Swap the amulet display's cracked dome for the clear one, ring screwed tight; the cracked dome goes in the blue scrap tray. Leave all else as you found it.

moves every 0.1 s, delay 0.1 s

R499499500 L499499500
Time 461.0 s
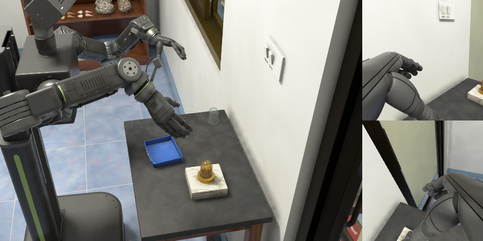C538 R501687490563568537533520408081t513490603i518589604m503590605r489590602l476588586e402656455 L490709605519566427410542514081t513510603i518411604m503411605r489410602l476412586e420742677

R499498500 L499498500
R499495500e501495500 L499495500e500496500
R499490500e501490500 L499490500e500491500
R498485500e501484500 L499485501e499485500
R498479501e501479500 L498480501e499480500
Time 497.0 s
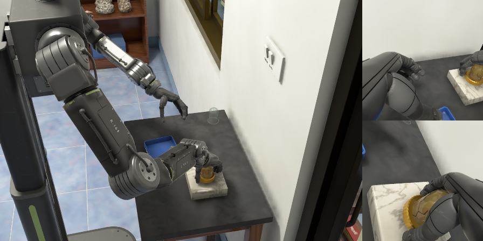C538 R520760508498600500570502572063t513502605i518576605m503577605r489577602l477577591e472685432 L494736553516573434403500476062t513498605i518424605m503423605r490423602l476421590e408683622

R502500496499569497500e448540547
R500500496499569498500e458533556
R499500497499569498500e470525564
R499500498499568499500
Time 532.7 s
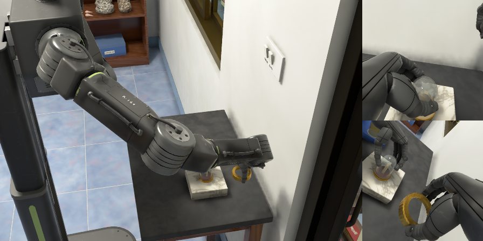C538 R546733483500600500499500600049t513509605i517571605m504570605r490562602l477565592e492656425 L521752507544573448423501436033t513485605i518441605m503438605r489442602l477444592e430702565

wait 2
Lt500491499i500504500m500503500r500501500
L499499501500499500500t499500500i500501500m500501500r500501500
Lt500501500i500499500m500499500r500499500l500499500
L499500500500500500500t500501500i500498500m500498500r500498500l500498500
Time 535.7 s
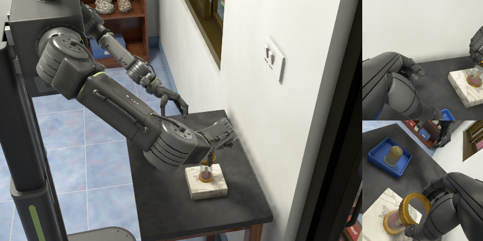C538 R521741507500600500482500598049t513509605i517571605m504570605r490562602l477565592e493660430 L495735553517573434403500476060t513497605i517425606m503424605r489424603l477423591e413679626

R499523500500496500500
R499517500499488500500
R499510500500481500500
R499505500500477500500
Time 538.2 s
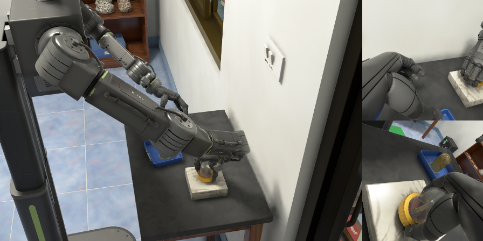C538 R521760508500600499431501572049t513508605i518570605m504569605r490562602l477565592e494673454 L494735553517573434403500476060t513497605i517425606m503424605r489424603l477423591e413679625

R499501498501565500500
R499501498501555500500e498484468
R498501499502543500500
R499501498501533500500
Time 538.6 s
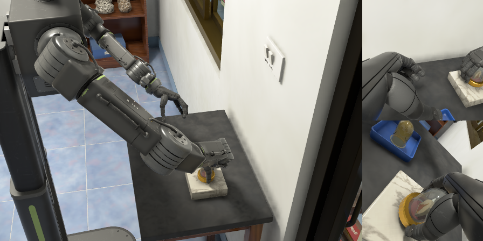C538 R521760507500600498494502600049t513509605i518571605m504570605r490562602l477565592e491670438 L494735553517573434403501476060t513497605i517425606m503424605r489424603l477423591e413679625

R497501499501529500500
R496501500501528501500
R496501501502534501500
R497501501501543500500
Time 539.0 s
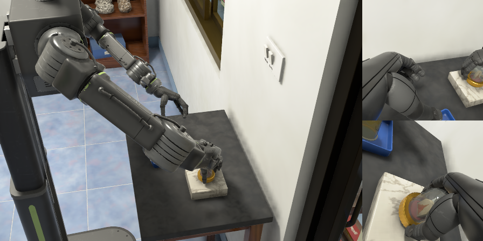C538 R521760507500600499529501596049t512508605i518570605m504570605r490562602l477565592e492666435 L495735553517573434403500476060t513497605i517425606m503424605r489424603l477423591e413679625

R498501499500552499500t506536491i499481497m500488498r500499500
R499500498499560499500t509536491r500498500
R499501497499565498500
R499501498500568498500
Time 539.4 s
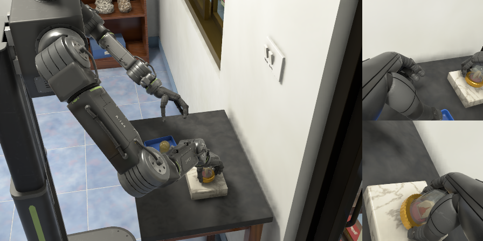C538 R521760508498600500572501570049t509508604i517570605m503570605r489563602l477565592e475682431 L495735552516573434403500476060t513497605i517425606m503424605r489424603l477423591e413679625

R499501498500568498500
R498501499500568499500t507536491i500480497r500500501
R498500500500564499500
R499500502500558499500t505536491r500502500e472523566
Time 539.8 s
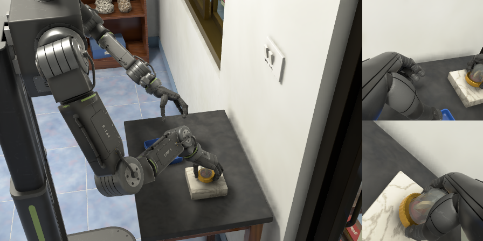C538 R521760507499600500600501503049t513508604i517570605m503569605r489562602l477565592e460696443 L494735553517573434403501476060t513497605i517425606m503424605r489424603l477423591e413679625

R500499502500552499500e457520582
R498500501499540500500e457514577
R497501499499525500500r501497499
hold
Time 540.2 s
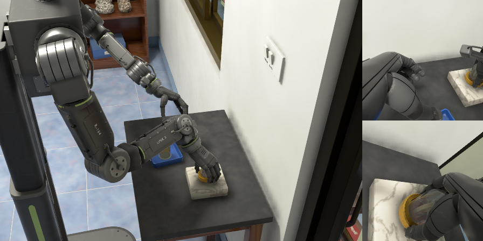C538 R521760507500600501584501446049t512508605i518570605m503569605r489563602l477565592e449703466 L494735553517573434403500476060t513497605i517425606m503424605r489424603l477423591e413679625

hold
hold
hold
R499501500500500500500t500525495i499484498m500491498r500499500
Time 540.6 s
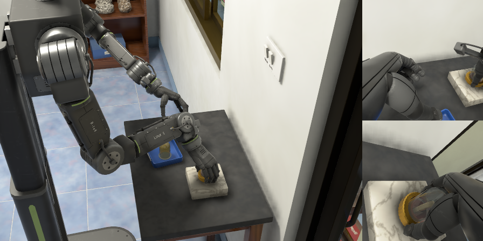C538 R521760507500600500579500438049t515509605i518571605m503569605r490562602l477565592e445704472 L495735553517573434403500476060t513497605i517425606m503424605r489424603l477423591e413679625

Rt499507500i500495500m500497500r499500500
Rt499499500i500501500m500501500r500501500l500501500
R499501499501499500500t500498500i500501500m500501500r500502500l500502500
Rt500498500i500501500m500502500r501503500l500503500
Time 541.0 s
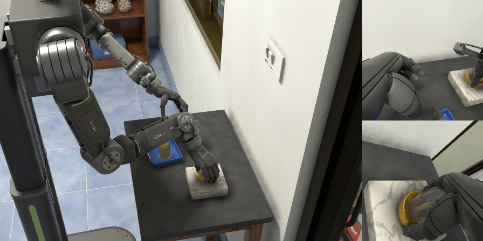C538 R521760507499600499579500438052t515507605i518573605m503571605r489562602l477565592e446704472 L495735553517573434403500476060t513497605i517425606m503424605r489424603l477423591e413679625

R499500499500496499500t500498500i500501500m500502500r500503500l500503500
R500499499500480499500t499493499i500505500m500506500r500508500l500508500
R500499499500460500500t498493500i500508500m500507500r500512500l500509499
R500499499501445500500t498496500i500506500m500504500
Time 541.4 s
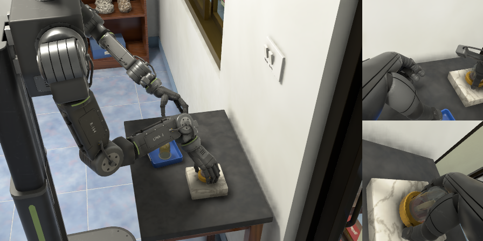C538 R521760507500600499585500448061t515503604i518577605m503575605r490568602l477572592e445704470 L495735553517573434403500476060t513497605i517425606m503424605r489424603l477423591e413679625

R500499499501437500500t498500500i500501500m501500500r500506500
R499498499501434500500i500496500m500498500e524483431
R499498500501433500500m500499500
R499498500501433500500i500497500
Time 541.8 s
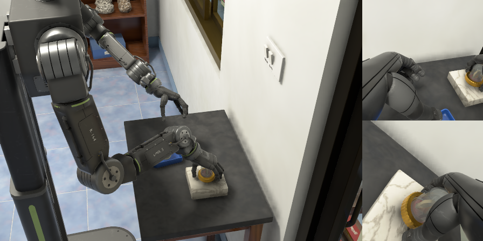C538 R521760508500600499599501514064t513501604i518578605m503577605r490576602l477576591e447702451 L494735553517573434403500476060t513497605i517425606m503424605r489424603l477423591e413679625

R499499500502433501500
R499498498502433501500
R500498496502434501500
R503498494501436501500
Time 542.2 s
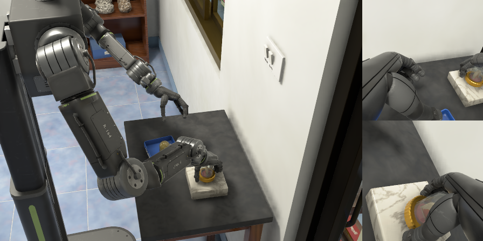C538 R520761509500600498562501579063t513501604i518577605m503577605r490576602l477576591e464691435 L495735553517573434403500476060t513497605i517425606m503424605r489424603l477423591e413679625

R505497494501438501500t500501500
R505496496501437501500
R502496500502435501500
R500496503503433501500
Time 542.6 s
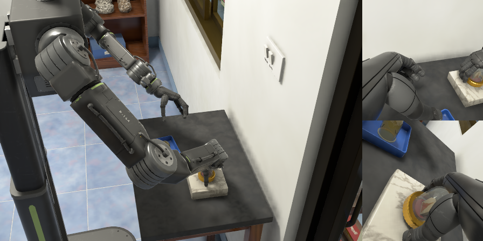C538 R521761507500600497496503600062t513502604i518577605m503577605r490576602l477576591e482679435 L495735553517573434403500476060t513497605i517425606m503424605r489424603l477423591e413679625

R500496503503433501500
R499496502502433502500
R499496502501435502500e524486574
R499496501500451501500e518485559
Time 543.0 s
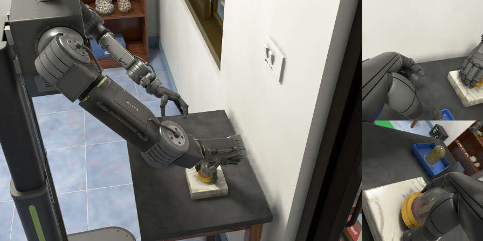C538 R521761507501600500429500570062t513502604i518577605m503577605r490576602l477576591e489679452 L495735553517573434403500476060t513497605i517425606m503424605r489424603l477423591e413679625

Re512488536
hold
hold
R499498499
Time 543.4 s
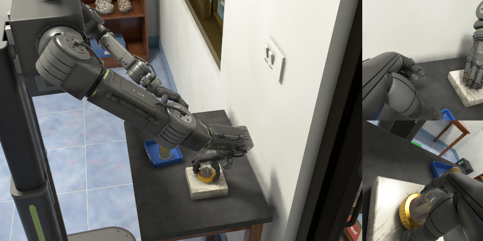C538 R521760508500600500410500543062t513502604i518577605m503577605r490576602l477576591e493675466 L495735553517573434403500476060t513497605i517425606m503424605r489424603l477423591e413679625

hold
Rt500506500i500494500m500495500r500495500l500492501
Rt500511500i500489500m500489500
Rt500508500i500496500m500498500r500494500l500497501
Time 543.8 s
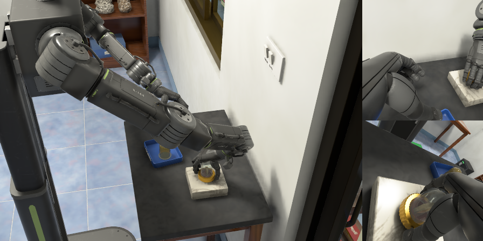C538 R521760508500600500410500543057t513505604i518573605m503574605r490574602l477572591e494675466 L495735553517573434403500476060t513497605i517425606m503424605r489424603l477423591e413679625

R499499499t501519498i500491500m500497499r500496500l501500500
R499499499500501500500t502531494i499485499m500495499l500501500
Rt502535492i499482498m500492499l500499500
R498499500500510500500t502535491i499479497m500489498r500498500l500499500e502498490
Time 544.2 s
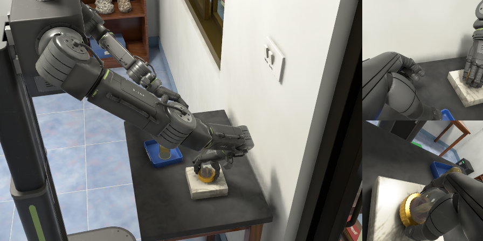C538 R522760508500600500410500544050t513509604i518572605m503572605r490569602l477570592e494675466 L495735553517573434403500476060t513497605i517425606m503424605r489424603l477423591e413679625

R498499500500528500500i499478497r500496500l500497500
R498499500500547500500t503534491m501489498l500497500
R498499499500559500500t503533492i499479497
R498499499500565500500t502531493i499481498m501491499
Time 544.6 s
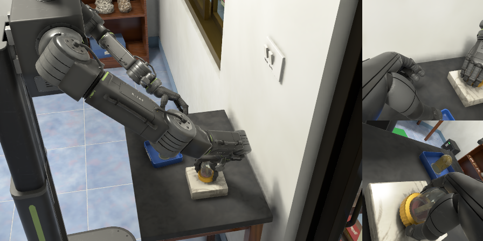C538 R522760508500600499429501570050t513509605i518572605m503571605r490566602l477568592e493674458 L495735553517573434403500476060t513497605i517425606m503424605r489424603l477423591e413679625

R499499499501566500500t502529494i499482498
R499499500501565499500t503527494i499483498m500492499
R499499500501560499500t503525495i498484498
R498499500502554499500t503524495e486500473
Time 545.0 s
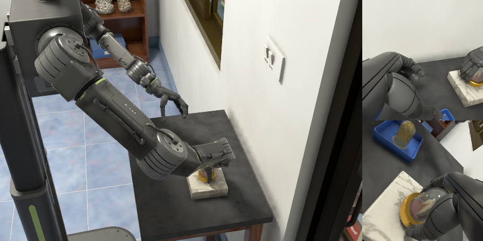C538 R522760507500600498493502600050t513509605i519572605m503572605r490565602l477567592e488675439 L494735553517573434403500476060t513497605i517425606m503424605r489424603l477423591e413679625

R497499501502551500500m501492499
R498499502502552500500
R499499502501556499500t502526495r500497500
R500499501500561498500
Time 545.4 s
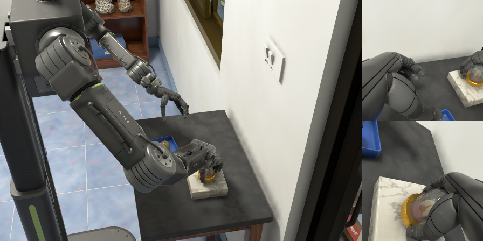C538 R521760508498600499549502587050t511509604i517571605m503571605r490565602l477567592e481677431 L495735553516573434403500476060t513497605i517425606m503424605r489424603l477423591e413679626

R501499499499565498500
R501499499499568498500t506527495r500499500
R501499499499569498500
R500499499499569499500
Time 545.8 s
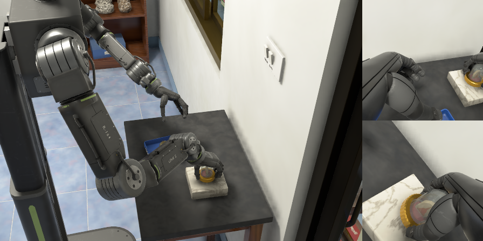C538 R521760508499600500594501535050t512508604i517571605m503571605r489564602l477567592e463693436 L494735553517573434403500476060t513497605i517425606m503424605r489424603l477423591e413679626

R500499499499568499500
R500498500499565499500
R500498500498559499500e472511583
R499499500498541500500e475506569
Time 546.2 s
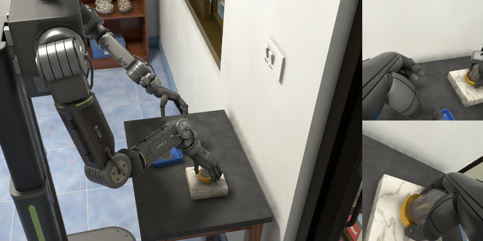C538 R522760508500600501593501462050t513508604i517570605m503570605r489564602l477567592e452702456 L494735553517573434403500476060t513497605i517425606m503424605r489424603l477423591e413679626

R497499499498523501500i500487499m500495499
hold
hold
Ri499483498m500492499
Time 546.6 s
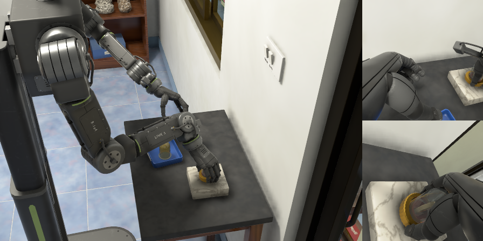C538 R522760508500600500579500438050t514509605i518572605m503572605r489564602l477567592e446704472 L495735553517573434403500476060t513497605i517425606m503424605r489424603l477423591e413679625

Rt501525495
Rt500512499i499492500m500496500
Rt499500500i500501500m500501500
R498499499500499500500t500499500r500501500l500501500
Rt500498500i500501500m500502500r500502500l500502500
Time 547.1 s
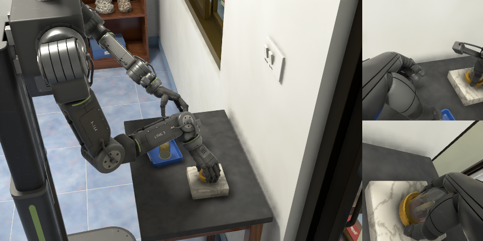C538 R522760508500600500578500438053t515508605i518574606m503573606r489564602l477567592e446704473 L495735553517573434403500476060t513497605i517425606m503424605r489424603l477423591e413679625

R499500499500486500500t500498500i500501500m500502500r500503500l500503500
R500500499500467500500t499497500i500503500m500503500r500504500l500504500
R500500499501450500500t499493500i500506500m500505500r500511500l500507499
R500499499501439500500t499495500i499505500m500503500r500510500e509494435
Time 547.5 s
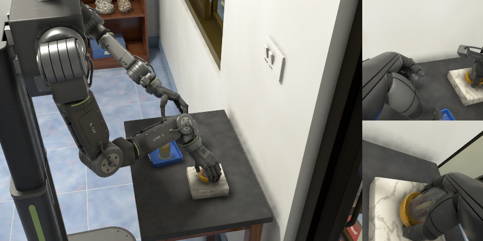C538 R522760508500600499589500455058t514506605i518576605m503576605r489568602l477571592e445704469 L495735553517573434403500476060t513497605i517425606m503424605r489424603l477423591e413679625

R499499499501435500500t499497500i499501500m501500500
R499499499501433500500t499500500i500497500
R499499499501433500500
R499499499501433501500i500498500
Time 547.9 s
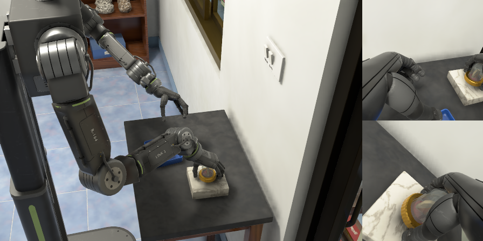C538 R522760508500600499597500525064t513501605i518578606m504577605r489577602l477576591e449701449 L495735553517573434403500476060t513497605i517425606m503424605r489424603l477423591e413679625

R499499498501433501500
R499499497501433501500
R501498495501435501500
R504498493501437501500
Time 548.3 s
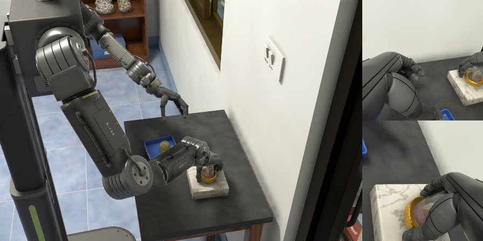C538 R520760509500600498552502585063t513502605i518577606m504577606r489577602l477576591e468689434 L495735553517573434403500476060t513497605i517425606m503424605r489424603l477423591e413679625

R505497495502438501500
R504496499503436501500
R501496502503434501500
R500496503502433501500
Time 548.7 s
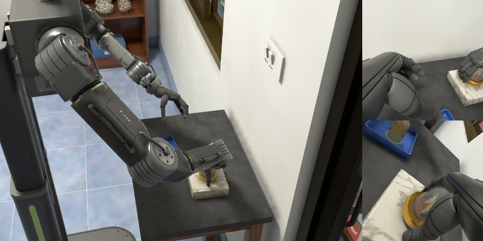C538 R522761507500600498485502599063t513502605i518577606m504577605r489577602l477576591e482680438 L495735553517573434403500476060t513497605i517425606m503424605r489424603l477423591e413679625

R499497502502433501500
R499497502501432502500e526486576
R499496501500444502500
R501495501500464501500
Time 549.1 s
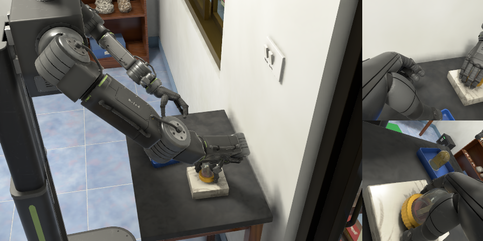C538 R522761508500600500421500562063t513502605i518577606m504577605r489577602l477576591e490678456 L495735553517573434403500476060t513497605i517425606m503424605r489424603l477423591e413679625

hold
hold
hold
hold
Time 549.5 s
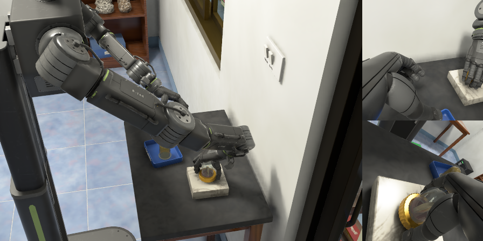C538 R522760508500600500410499543063t513502605i518577606m504577605r489577602l477576591e493676467 L495735553517573434403500476060t513497605i517425606m503424605r489424603l477423591e413679626

R498500499t500502500i500498500m500497500r500497500l500496501e502496503
R498500499t500507500i500493500m500492500r500491500l500493501
Rt500511500i500489500m500490500r500490500
R499499498500501500500t500504500i500498500m500499500r500496500l500499500
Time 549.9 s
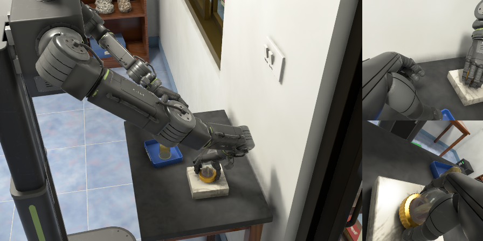C538 R522760508500600500410500543055t513505605i518573606m504572606r489571602l477571592e493675468 L495735553517573434403500476060t513497605i517425606m503424605r489424603l477423591e413679626

Rt500515499i500494500m500498499r500499500l500500499
R499499498500504500500t501528495i500488499m500494498
R499500499500521500500t503534492i500483498m500491498e500500476
R498500499499540500500t503532493i499482498
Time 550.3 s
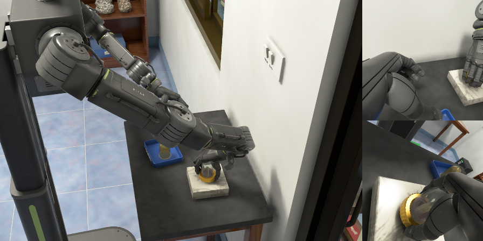C538 R522760508499600500411500546050t512509605i518572606m504571605r489569602l477570591e494675467 L495735553517573434403500476060t513497605i517425606m503424605r489424603l477423591e413679625

R497499499500555500500t504534491i499479497m500487498r500496500l500496501
R498499499500563499500
R498499499501566499500t504533491
R499499499501567499500t504531492i499480497m500488498l500499500
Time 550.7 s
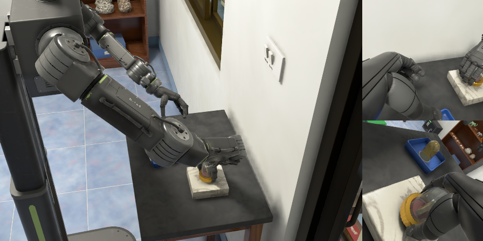C538 R522760507500600498451502587049t512510605i518572605m503571605r489565602l477566592e491675450 L495735553517573434403500476060t513497605i517425606m503424605r489424603l477423591e413679626

R498499499501563500500t503528493i499481497
R498499499501558500500t503526494i499483498m500489498e486497469
R497499501502554500500t502523496i499485499m501490499e476511477
R497499502502553499500t501521497
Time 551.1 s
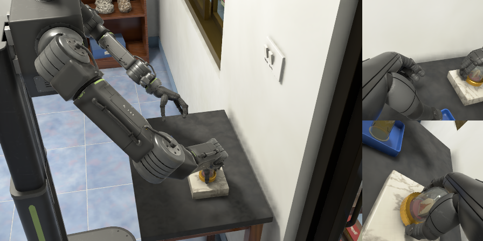C538 R522760507499600497518503598049t513510605i518572605m503571605r489565602l477566592e486674435 L495735553517573434403500476060t513497605i517425606m503424605r489424603l477423591e413679626

R498499502502554499500t501520497i500484499
R499499501501559498500t503521497i500486499m500491499r500497500
R500499499500564498500t506523496i500486499m500491499
R500499498499568498500t507527495i499485499m500490499
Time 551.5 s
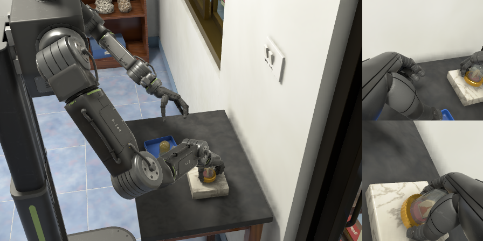C538 R522760508498600500571501571050t510508605i518571605m503571605r489564602l477566592e473684432 L495735553516573434403500476060t513497605i517425606m503424605r489424603l477423591e413679625

R500499498499569498500t507531493i499483498m501489498r500499500
R499499498499569499500t505532492i499482497r500501500e461533556
R499499499499568499500i500481497
R499499499499567499500i500482497r501500500
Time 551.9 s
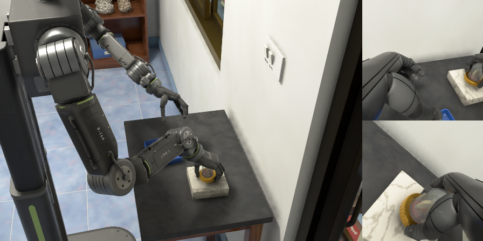C538 R522760508499600501600501503049t514509605i517571605m503570605r489564602l477566592e456698444 L494735553517573434403500476060t513497605i517425606m503424605r489424603l477423591e413679625

R501498500499564499500t502529494i500483498m500490499r501498499e477512582
R499499500498548499500t502527495i499485499m500491499e478507571
Rt503526495i499487499m500493499r500499500
Rt504523497i499489499m501494499
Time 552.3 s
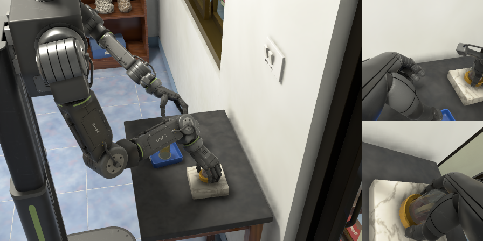C538 R522760508500600501582500443050t512508605i517570605m503570606r490563602l477566592e448703467 L494735553517573434403500476060t513497605i517425606m503424605r489424603l477423591e413679625

Rt503521497
Rt503522497i500487499m501492499
R499499499500501500500t502524496i500486499
R499499499t502527495i500484498m500491498
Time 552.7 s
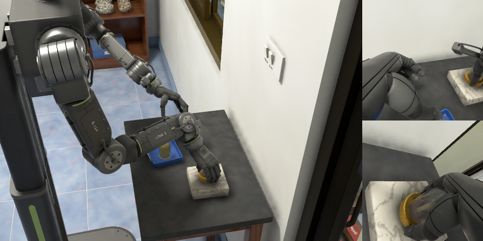C538 R522760508500600500579500438050t514508605i517571605m504570606r490563602l477566592e447704472 L495735553517573434403500476060t513497605i517425606m503424605r489424603l477423591e413679625

Rt501515498i499491499m500495499
Rt500501500i500499500m500499500
R499499499500499500500t500499500i500501500m500501500r500501500l500501500
Rt500498500i500502500m500502500r500502500l500502500
R499499499500490500500t500498500i500502500m500502500r500503500l500503500
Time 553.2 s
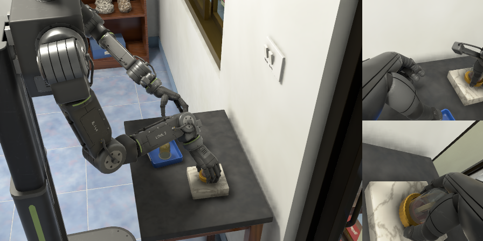C538 R522760508500600500579500438053t514506605i518573605m503571606r490564602l477566592e447704472 L495735553517573434403500476060t513497605i517425606m503424605r489424603l477423591e413679626

R499499499500471500500t500498500i500502500m500503500r500504500l500504500
R500500499500453500500t500494500i500505500m500505500r500510500l500507500
R499500499501441500500t499496500r500511500l500507499
R499500498501435500500i500502500m500502500e516488432
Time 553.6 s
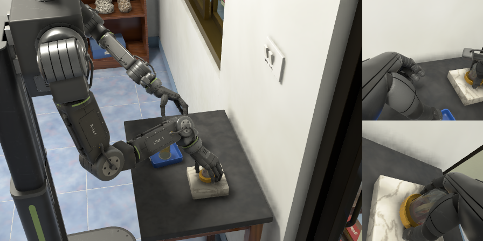C538 R522760508500600499594500467061t514502605i518577605m503576606r490571602l477573592e446704465 L495735553517573434403500476060t513497605i517425606m503424605r489424603l477423591e413679626

R499499498501433500500t499500500i500499500l500503499
R499498499501433500500l500501500
R498499499501433501500
R498499499501434501500l500501500
